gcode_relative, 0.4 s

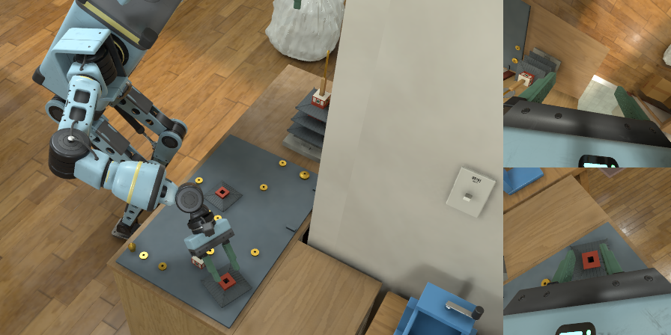R 590 -646 834, 59 -44 -68, -59 -81 0, 46. L 567 162 1130, 0 0 -100, 0 100 0, 110. Base. Camera 854 -1401 2143, -17 64 -75, 96 29 2

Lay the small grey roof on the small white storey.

T1 G91 G1 X0.4 Y0.3 Z-1.3
